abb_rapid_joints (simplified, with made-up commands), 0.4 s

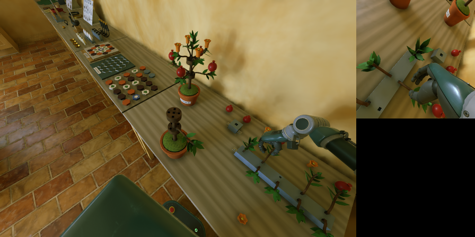R joints 75 39 -93 73 93 -66 -45, 573 -184 913, -13 -39 -91, 19 89 -41, 21, tips 15 28 125, 24 65 125, 7 65 125, -10 41 66, -21 39 60. Torso joints 798. Base. Camera 117 38 1512, 50 34 -79, 56 -83 0
MoveAbsJ [74.7,39.0,-93.1,72.9,93.1,-66.3,-45.0], v10, fine, tool0;
g_MoveTo 21.4;
Set_thumb [15.0,28.5,124.7];
Set_index [23.7,64.9,125.4];
Set_middle [6.8,65.0,125.4];
Set_ring [-10.0,40.6,65.7];
Set_little [-21.4,39.3,60.0];
Set_torso [798.3];
Set_base [0.0,0.0,0.0];

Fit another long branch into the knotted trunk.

MoveAbsJ [74.0,39.0,-93.1,72.5,92.9,-65.7,-45.5], v10, fine, tool0;
g_MoveTo 18.9;
Set_thumb [14.9,30.5,124.7];
Set_index [23.7,62.9,125.4];
Set_middle [6.8,63.0,125.4];
Set_little [-21.2,39.4,60.0];
